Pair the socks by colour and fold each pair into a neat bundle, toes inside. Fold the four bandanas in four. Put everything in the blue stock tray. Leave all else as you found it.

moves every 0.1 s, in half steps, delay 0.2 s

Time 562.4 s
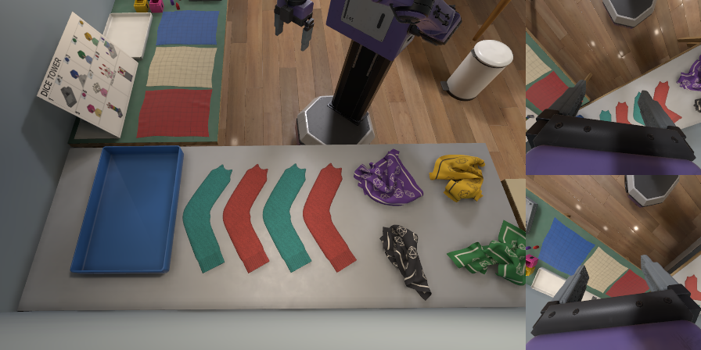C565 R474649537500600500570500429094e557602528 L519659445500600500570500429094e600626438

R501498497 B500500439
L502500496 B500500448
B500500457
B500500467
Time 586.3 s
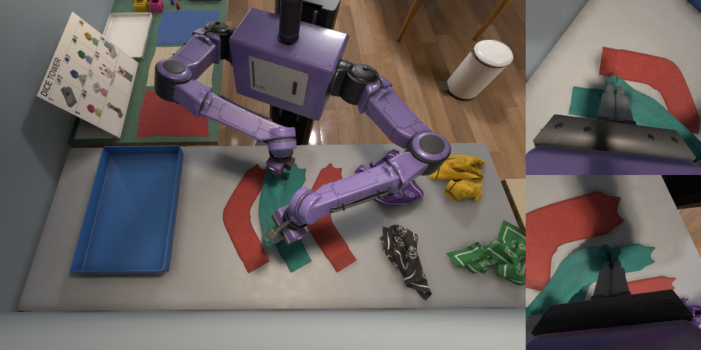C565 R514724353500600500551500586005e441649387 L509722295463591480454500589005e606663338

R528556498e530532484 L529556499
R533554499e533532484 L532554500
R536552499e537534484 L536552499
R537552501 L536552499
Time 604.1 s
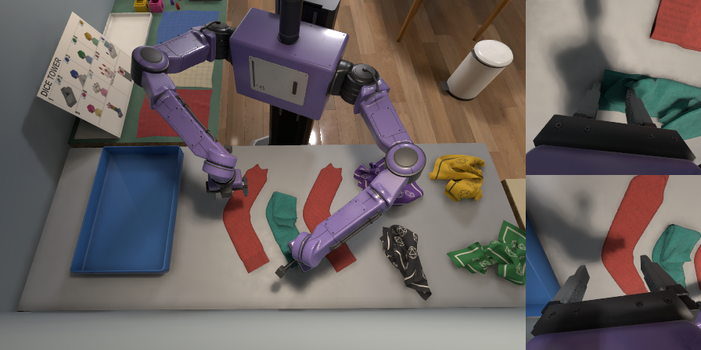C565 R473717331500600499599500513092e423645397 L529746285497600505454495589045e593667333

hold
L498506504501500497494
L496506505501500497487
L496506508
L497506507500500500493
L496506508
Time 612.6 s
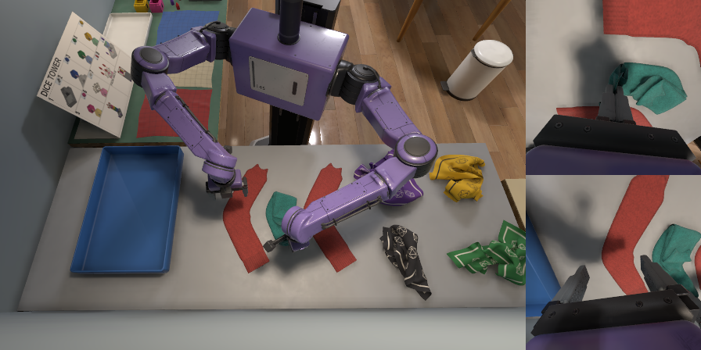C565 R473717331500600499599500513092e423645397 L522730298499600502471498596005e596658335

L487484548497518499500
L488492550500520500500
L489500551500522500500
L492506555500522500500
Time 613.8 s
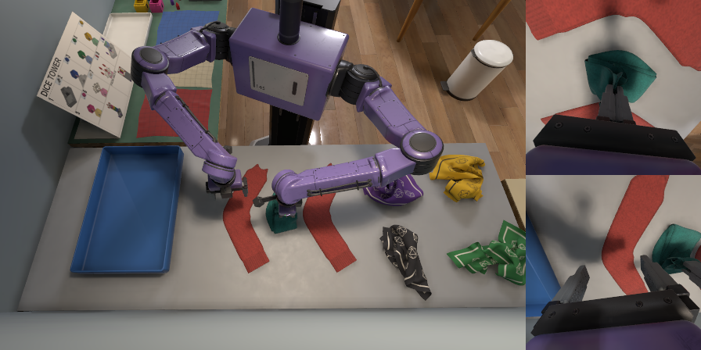C565 R473717331500600499599500513092e423645397 L519733323501600500502500600005e599657336

L501536526500504500500
L502528520500504500500
L501518512
hold
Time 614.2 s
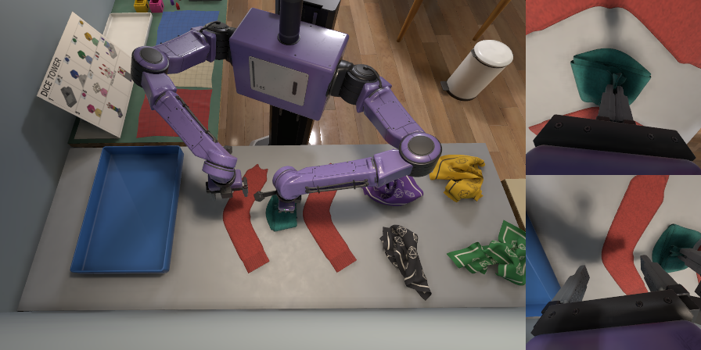C565 R473717331500600499599500513092e423645397 L519739328500600500504500600005e599659335

L499504503
hold
hold
hold
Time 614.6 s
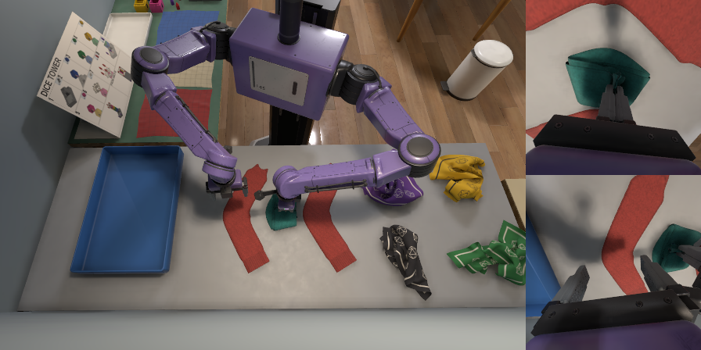C565 R473717331500600499599500513092e423645397 L519740329500600500505500600005e599660335

L502500503500500500510
L502502506500500500514
L503504508
L502504510500500500509
L502504510
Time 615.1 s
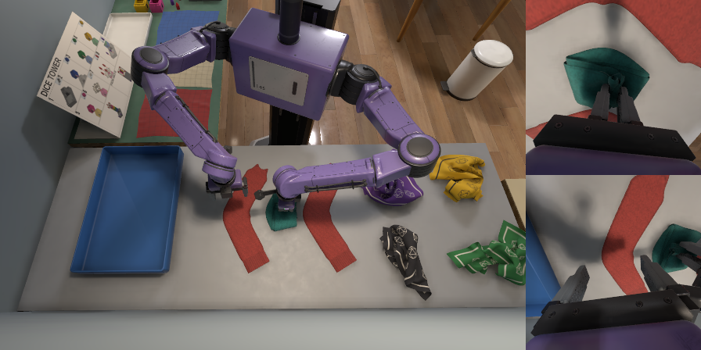C565 R473717331500600499599500513092e423645397 L519740329500600500505500600019e599660335

L502504510
hold
hold
hold
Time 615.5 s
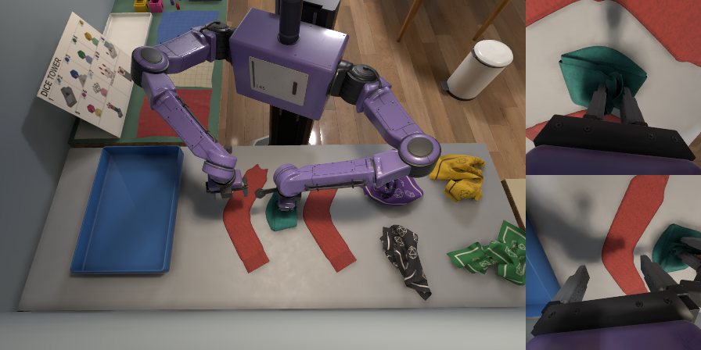C565 R473717331500600499599500513092e423645397 L519741331500600500505500600028e599660335

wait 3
L502500513
L502502528
L504504544
L504502551500500500505e506508501
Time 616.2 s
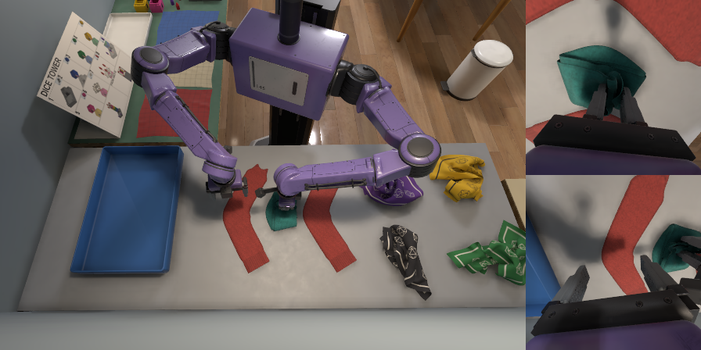C565 R473717331500600499599500513092e423645397 L520741332500600500505500600028e599660335

L510494549
L515484543500502500508
L527466532500504500500
L538450523500506500504
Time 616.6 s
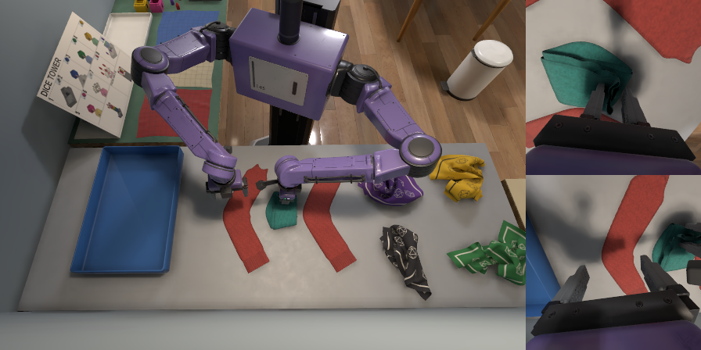C565 R473717331500600499599500513092e423645397 L520741339500600500505500600040e601661336

L544448511500508500500
L547454504500508500504
L548464499502510499500
L550468495502510499503
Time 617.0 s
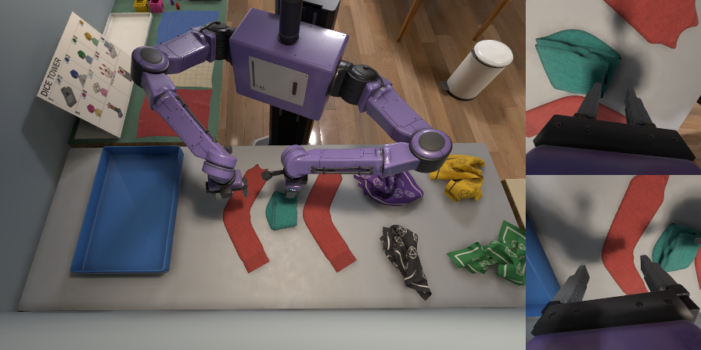C565 R473717331500600499599500513092e423645397 L526733343500600500509500600048e609658340

L553470492502510499500
L555470488500510500503
L559472486499510498500
L559474483499510498503
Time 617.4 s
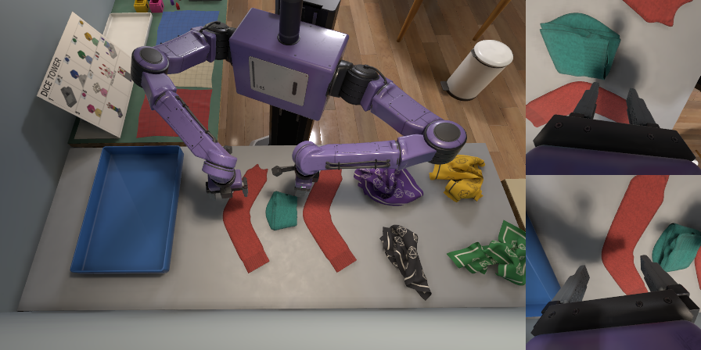C565 R473717331500600499599500513092e423645397 L534728342499600500514500599054e619658346

L563476478501510497500
L565480474502510499500
L569482469502512499500
L569484467500512500503
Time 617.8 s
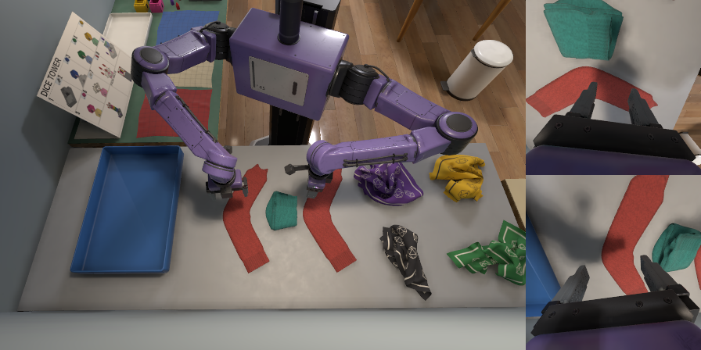C565 R473717331500600499599500513092e423645397 L544724339500600500520500598057e628661354

L570488464499512498500
L566492462499512498500
L557496463501510497500
L546498468501508497500
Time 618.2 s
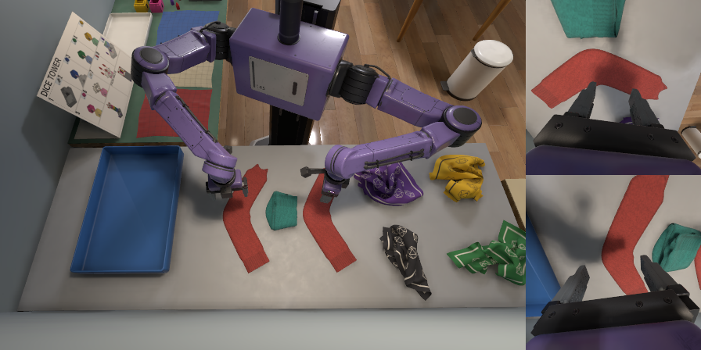C565 R473717331500600499599500513092e423645397 L555721334499600500526500596060e635666363

L530498479
L515500490499502498500
L505500497
hold
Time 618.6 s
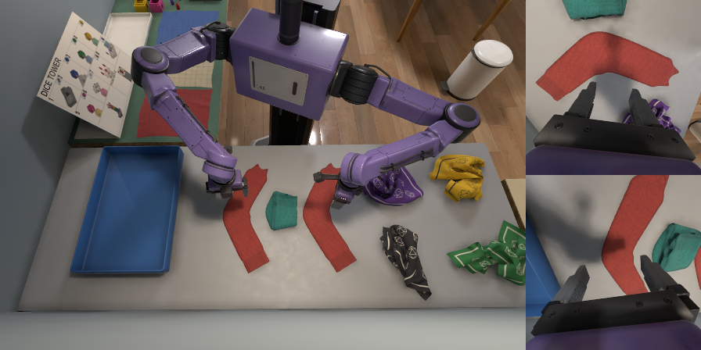C565 R473717331500600499599500513092e423645397 L563721329500600500531500595060e638669367

hold
R513500498500502500500
R531500496
R550502492501506502500
R568504489501506502500e550500470
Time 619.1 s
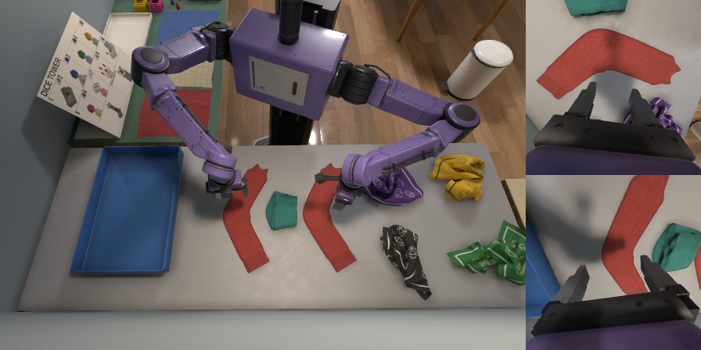C565 R474717331500600499599500513092e424645396 L563721329500600500531500595060e638669367

R579508487501508502500e559504466
R586510487501508502500e565504467
R585514490499508503500e568508468
R585516490498508501500
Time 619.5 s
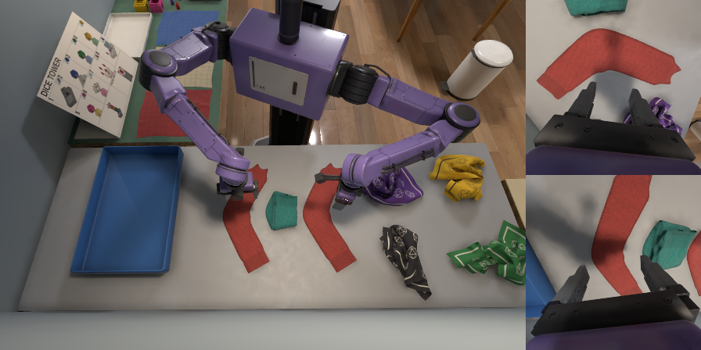C565 R484718329499600500600501509092e433645391 L563721329500600500531500595060e638669367

R584518491498508501500
R581520490498508501500
R576522491499508503500
R573526493499508503500e568522479
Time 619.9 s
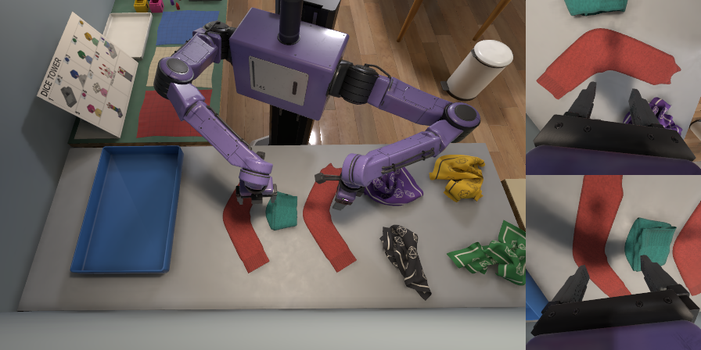C565 R498721327498600500600502504092e445646386 L563721329500600500531500595060e638669367

R570534493498508504500e568528482
R567542495498508504500e566534483
R561552494498506504500
R555554496499506503500
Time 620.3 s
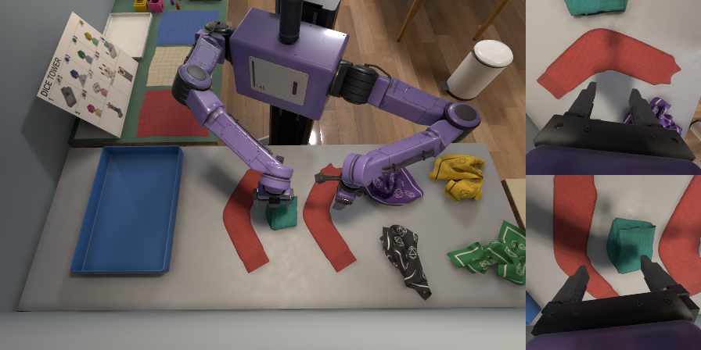C565 R510725326496600500600504500092e457650383 L563721329500600500531500595060e638669367

R545550498499504503500
R533540499499504503500
R520524498
hold
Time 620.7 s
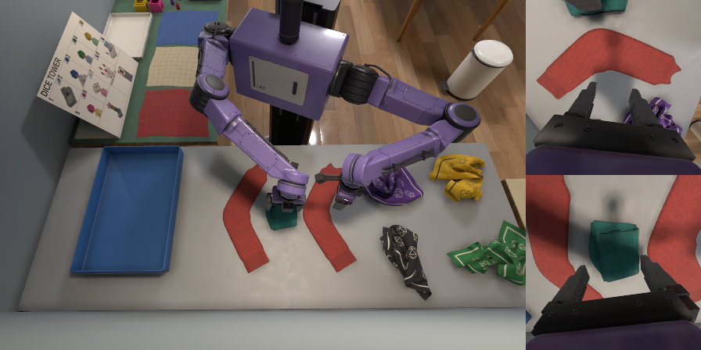C565 R519734325493600500600507496092e466656382 L563721329500600500531500595060e638669367

R503504501
hold
hold
hold
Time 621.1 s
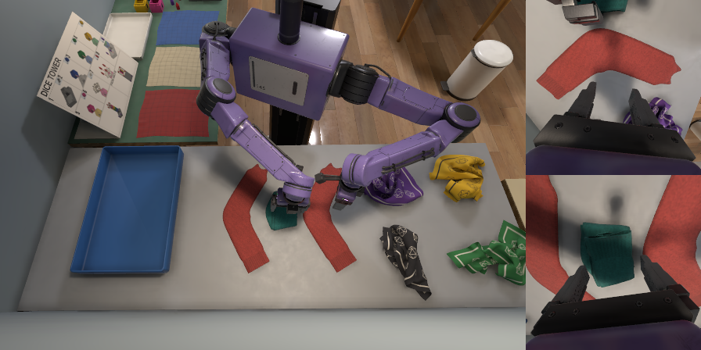C565 R521736325493600500600507496092e468657381 L563721329500600500531500595060e638669367

R496506501
R492514503
R488526504
R490534502
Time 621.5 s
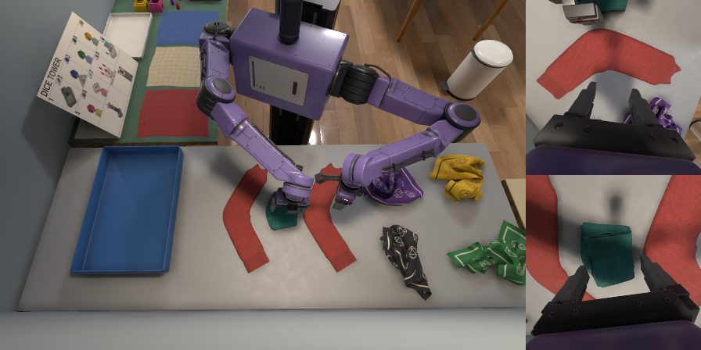C565 R520737325493600500600507496092e467657381 L563721329500600500531500595060e638669367

R492540503
R497542502e498526497
R498538501e498528497
R500530500e494526499
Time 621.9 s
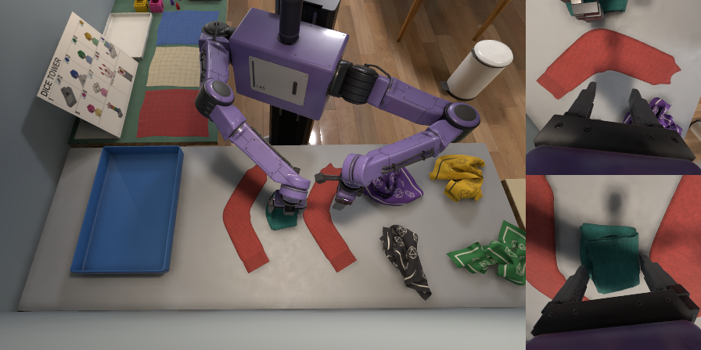C565 R519743325493600500600507496092e467660381 L563721329500600500531500595060e638669367

R500518500e496522498
Re496510501
hold
hold
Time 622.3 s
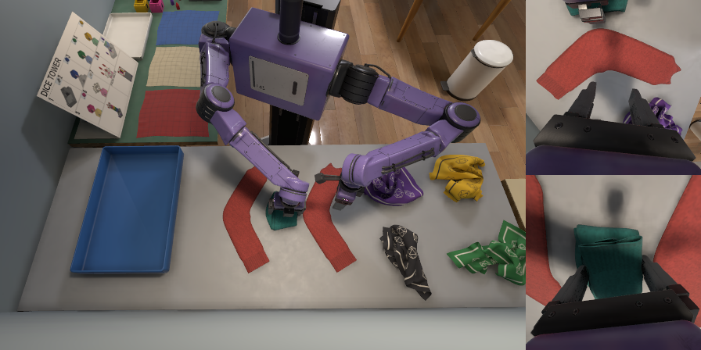C565 R519746325493600500600507496092e466664381 L563721329500600500531500595060e638669367

R500504500500500500497
hold
R500504500500500500497
hold
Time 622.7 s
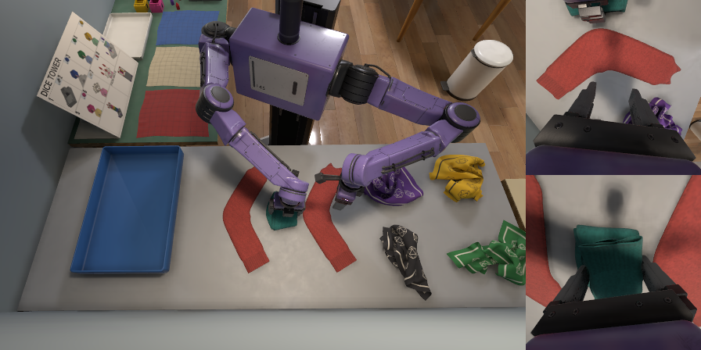C565 R519746325494600500600506496089e466664381 L563721329500600500531500595060e638669367

R500502500500500500497 L500500500
hold
R500502500500500500497
hold
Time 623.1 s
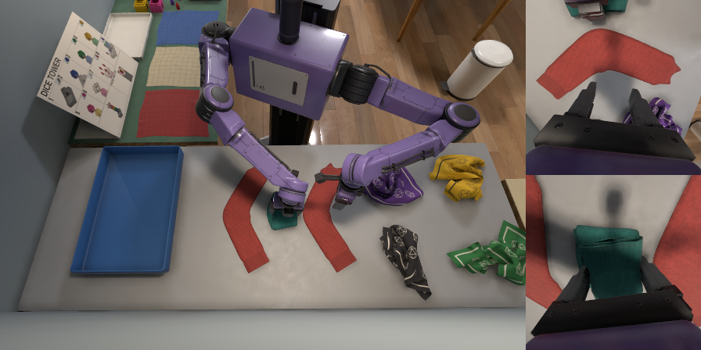C565 R519747325494600500600506496083e465664380 L563721329500600500531500595060e638669367

R500502500499500498497
hold
R500502500499500498497
hold
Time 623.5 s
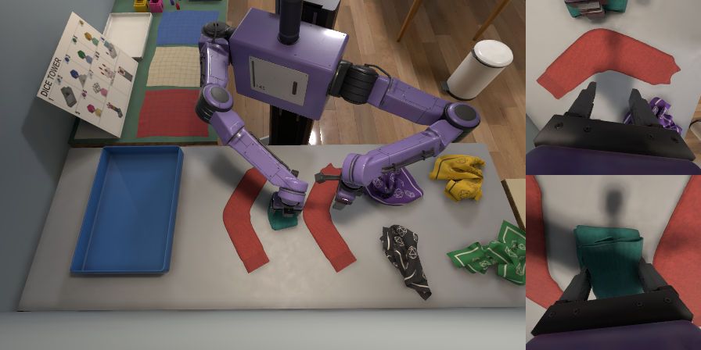C565 R519747325495600500600505496077e465664380 L563721329500600500531500595060e638669367

R499502498500502500497
hold
R499502498501500497497
hold
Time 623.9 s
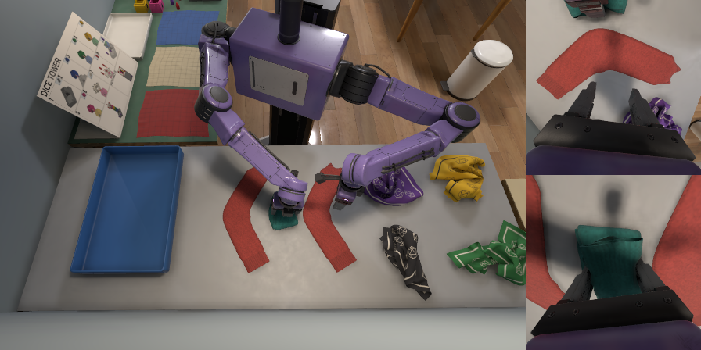C565 R519747325495600500600505495071e465664380 L563721329500600500531500595060e638669367

R500502500501500497497
hold
R500502500499500498497
hold
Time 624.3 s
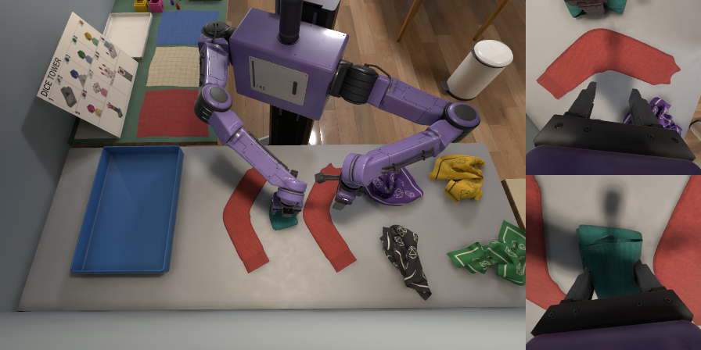C565 R519747325496600500600504495065e464664380 L563721329500600500531500595060e638669367

R500502500499500498497
hold
R500502500502500499497
hold
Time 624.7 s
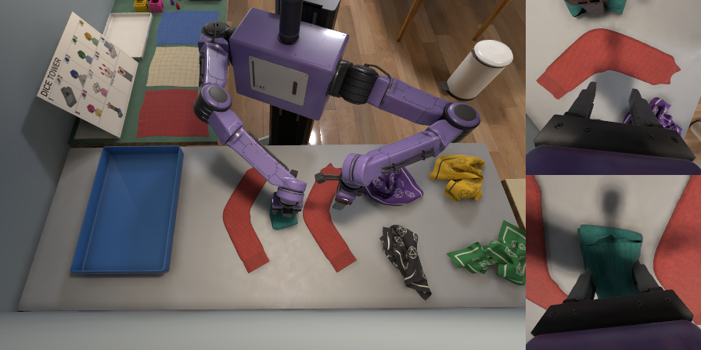C565 R519747325496600499600504495060e464664380 L563721329500600500531500595060e638669367

R503502501502500499497
hold
R503502501499500498497
hold
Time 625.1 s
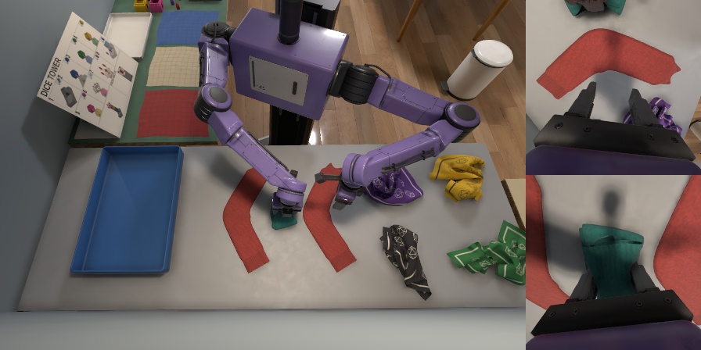C565 R519747325496600500600504495054e464664380 L563721329500600500531500595060e638669367

R500502500499500498497
hold
R500504500500500500497
hold
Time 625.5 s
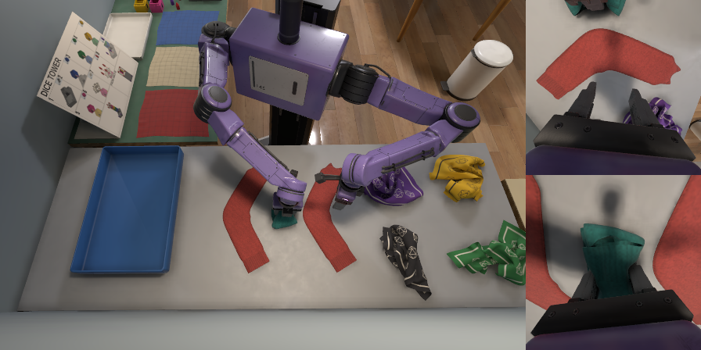C565 R519747325496600500600504495049e464664380 L563721329500600500531500595060e638669367

R500504500500500500497
hold
R500502500501500497497
hold
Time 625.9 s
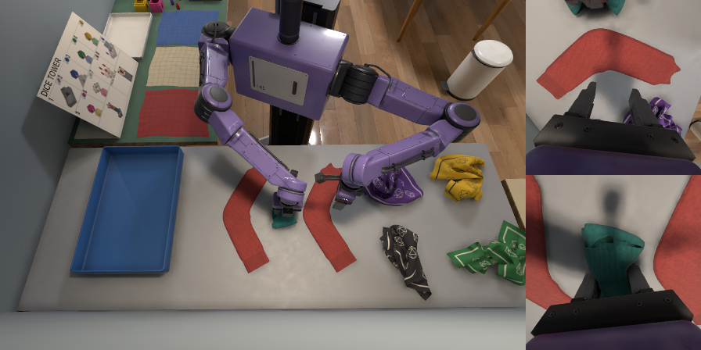C565 R519747325496600499600504495044e464664380 L563721329500600500531500595060e638669367

R503502501501500497497
R503504501
R503504501500500500497
hold
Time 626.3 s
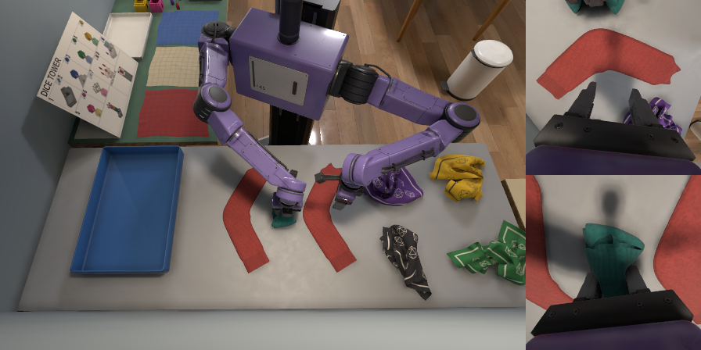C565 R519747325496600500600504495039e464663380 L563721329500600500531500595060e638669367

R500500500500500500497
R500490500501500497500
R498478501501500494497
R497462502500500493500
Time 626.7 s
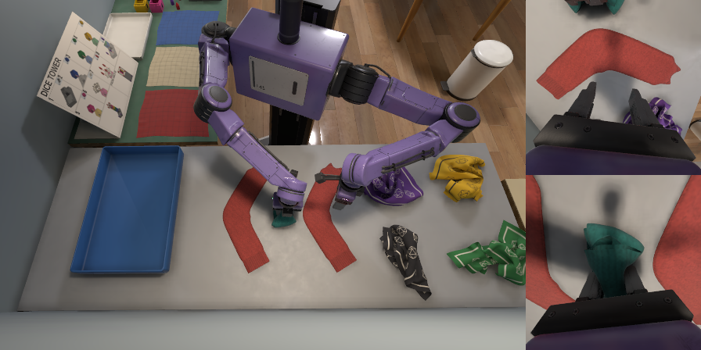C565 R519746325496600500600504495034e464663381 L563721329500600500531500595060e638669367

R492448503500500493497
R485440503e467466506
R478438503501500497497e466466507
R471438503e464466508
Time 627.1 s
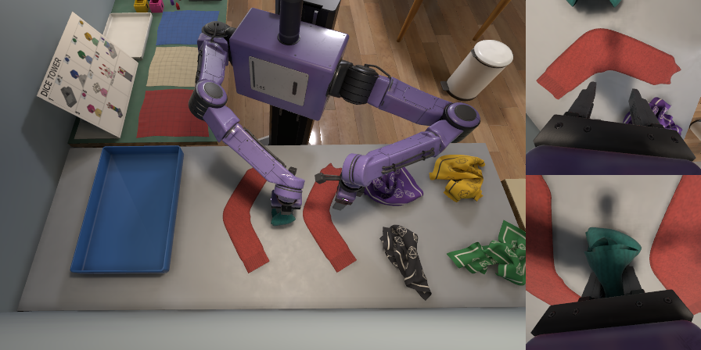C565 R518739326500600500600500495029e460658381 L563721329500600500531500595060e638669367

R463440503500500500497e462466509
R456442504
R447446505500500500497
R437448504
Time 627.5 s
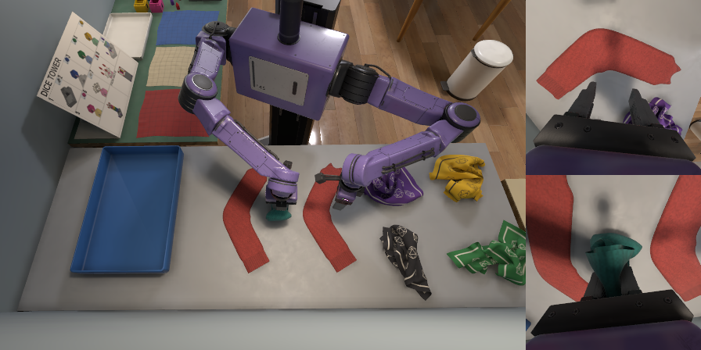C565 R513729326500600499600500495024e454653383 L563721329500600500531500595060e638669367

R432452503501500502497
R429458506
R430464505e446482520
R437472504e450488520
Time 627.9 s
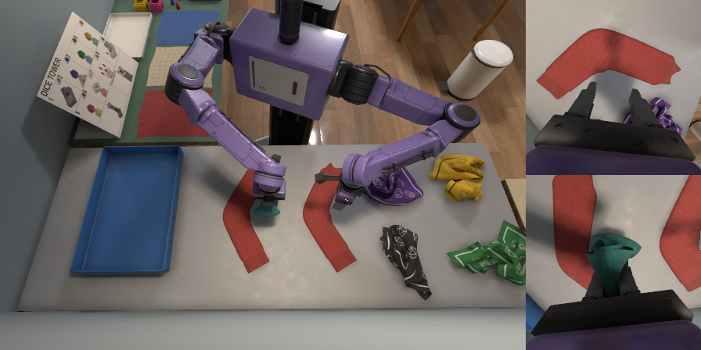C565 R502721327500600499600500495022e445647386 L563721329500600500531500595060e638669367

R451480503
R467488501
hold
hold
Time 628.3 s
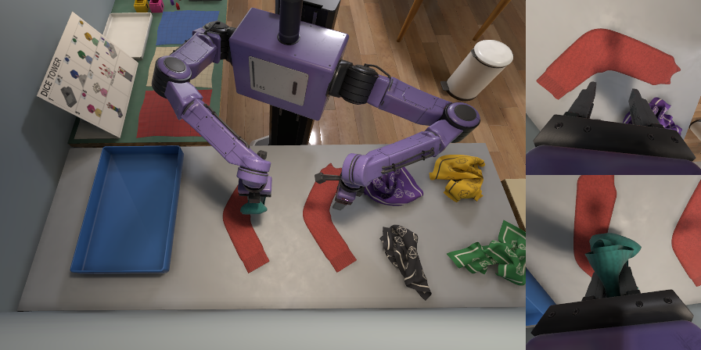C565 R493717327500600499600500495022e438645389 L563721329500600500531500595060e638669367

R500500500
hold
hold
hold
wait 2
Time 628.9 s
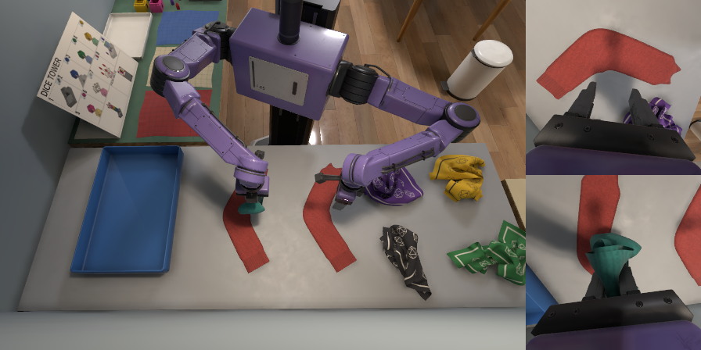C565 R493717327499600500600501495022e438645389 L563721329500600500531500595060e638669367

R498500501 L497500499
B500500502
R496500501 L496500498500502500500 B500500504
R496500501 L496500498 B500500507
R494498502500502500500 L494500499 B500500509
R491498504 L492500498500502500500 B500500511
R486498505500504500500 L488498496 B500500512
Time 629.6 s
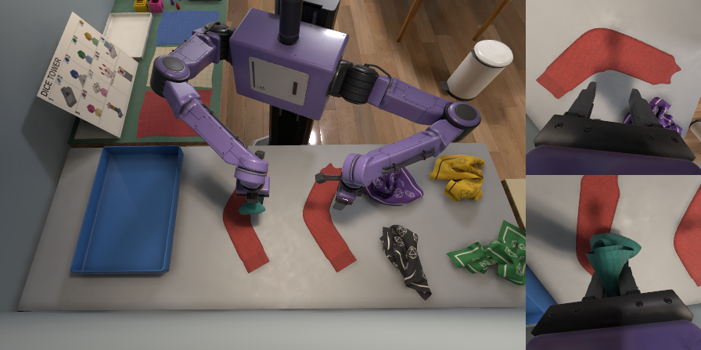C565 R494717327499600500600501497022e439645388 L564721329500600500530500595060e638668368

R482500505500504500500 L482498495500504500500 B500500513
R479500505500506500500 L478498493500506500500 B500500515
R476500507500506500500 L475500493500506500500 B500500517
R473500507500508500500 L474500491500506500500 B499500518
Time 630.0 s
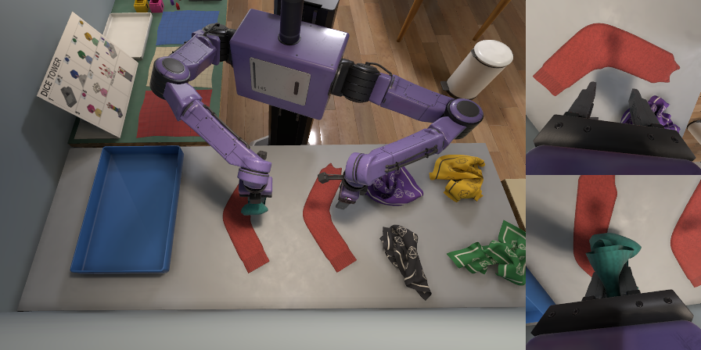C565 R495717327499600500600501498022e439644385 L565721329500600500528500596060e639666369

R470500509500508500500 L472500491500508500500 B499500519
R465500510500508500500 L468500488500508500500 B500500521
R464498511500508500500e468498513 L465500488498510501500 B500500523
R462500509500508500500 L461500486498510501500 B500500523
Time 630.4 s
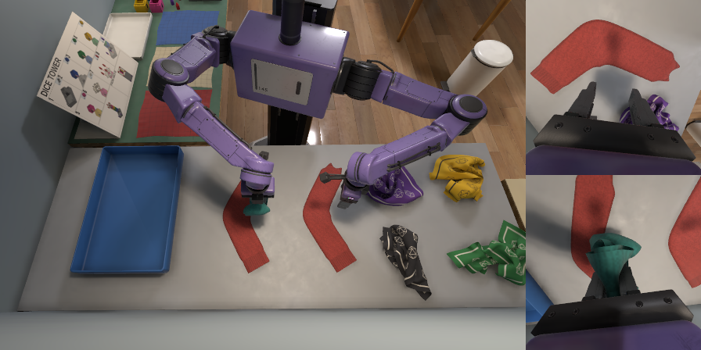C565 R497717326500600499600500499022e438643383 L567721330501600500527499596060e640663371

R458500510500510500500 L459500487498510501500e472486463 B500500524
R456500511500510500500 L456498486500510500500e470484460 B500500525
R453500513502512499500 L455500485501510502500 B500500525
R452500511502512499500 L454500483501512502500 B499500526
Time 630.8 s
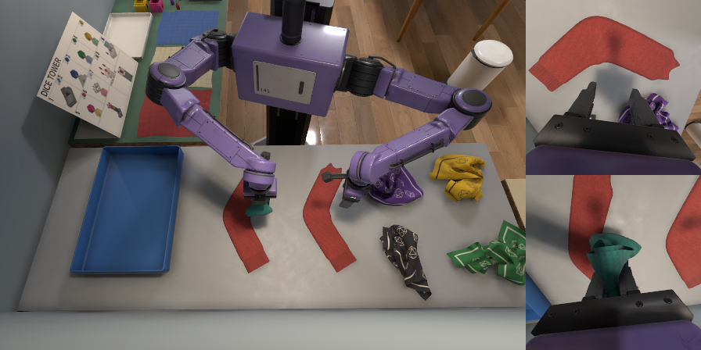C565 R498717326500600499600500500022e437642379 L569721331501600500526500597060e641659372

R450498513500512500500 L453500484500512500500 B500500526
R450498513500512500500 L451500483500514500500 B500500526
R449498514500512500500 L450498484500512500500 B500500526
R448500512501512502500e459498521 L450500481498512501500 B499500526
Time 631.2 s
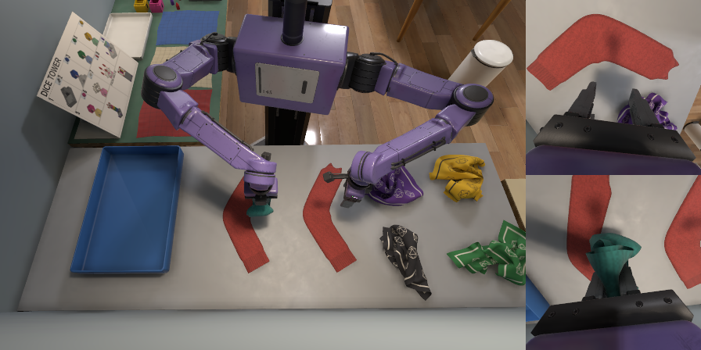C565 R499717326500600499600500501022e435641376 L569721331501600500525500597060e640656374

R449500514501512502500 L450500484498512501500 B499500527
R449500514501512502500 L450500484498512501500 B500500526
R450500513500512500500 L450498481500514500500 B500500525
R449500511500514500500 L450500481500512500500 B500500524
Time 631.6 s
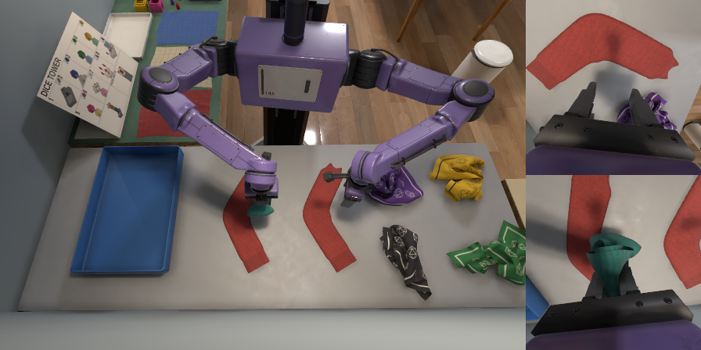C565 R500717326500600500600500502022e434640373 L570721331500600500525500597060e640654375

R448500512500512500500 L450500481500512500500 B500500524
R449498514500512500500 L453500484498512501500 B500500523
R453500513500512500500e459504521 L454498483498512501500 B500500521
R455500512500512500500 L455500485501512502500 B499500520
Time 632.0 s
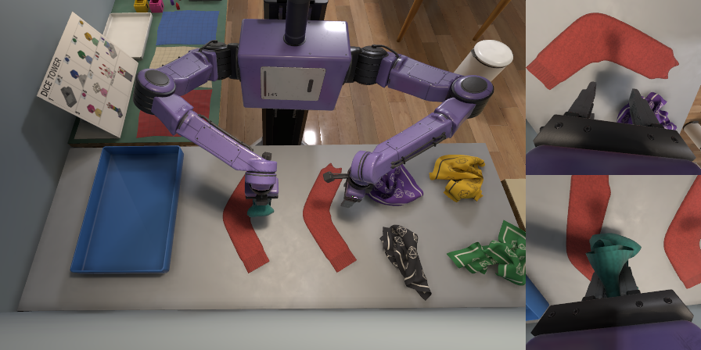C565 R499717326500600499600500501022e432639370 L569721331501600500525500597060e638652376

R456500511501510502500 L456500486500510500500 B500500519
R458500510501510502500 L459500487500510500500 B500500518
R461500510501510502500 L462500487498510501500 B500500516
R464500511500510500500 L464500486500510500500 B499500514
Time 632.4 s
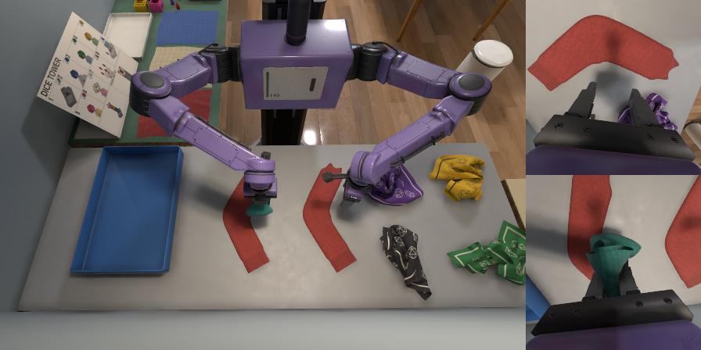C565 R498717326500600499600500500022e430639368 L568721331501600500526500597060e636651377

R465498510500508500500 L466500490500508500500 B500500513
R470498509500506500500 L470498489500508500500 B500500511
R473500507500506500500 L474500491 B500500509
R477500506500506500500 L477500492498506501500 B500500507
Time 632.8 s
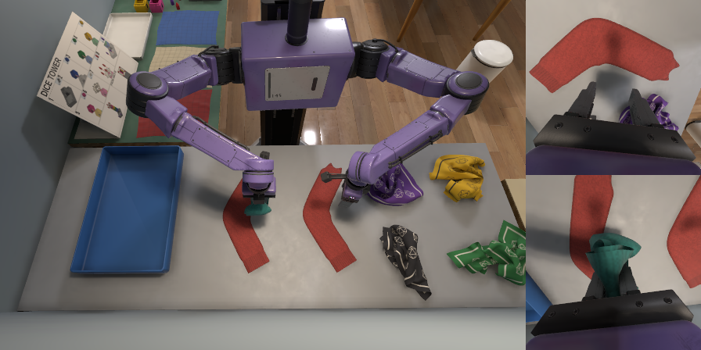C565 R497717326500600499600500499022e428639368 L567721330501600500527500596060e634650377

R479500505500506500500 L481500494 B500500506
R482500505 L484500494500504500500
R485500503 L487500495500504500500
R488500504500502500500 L488500496
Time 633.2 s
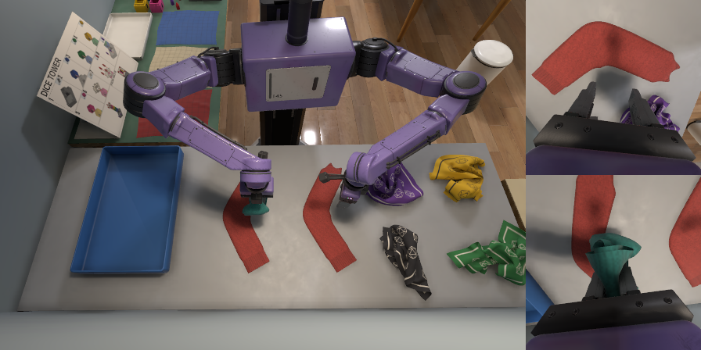C565 R495717327500600499600500498022e426639369 L566721330500600500528500596060e633650377

Re491506504 L491500497
R494500502 L494500499500502500500
L497498499
hold
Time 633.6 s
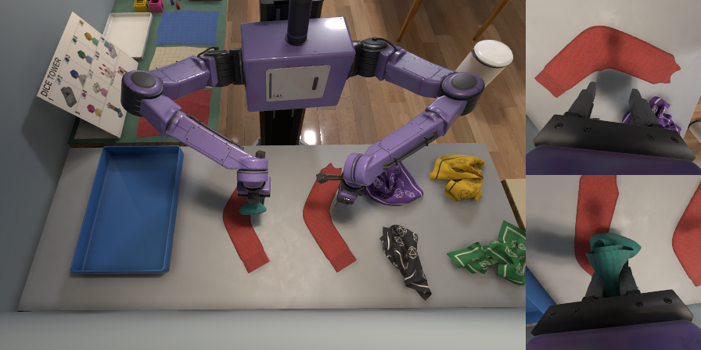C565 R494717327500600499600500497022e425640370 L564721329500600500530500596060e631650376

hold
hold
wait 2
R483496497
R464490491
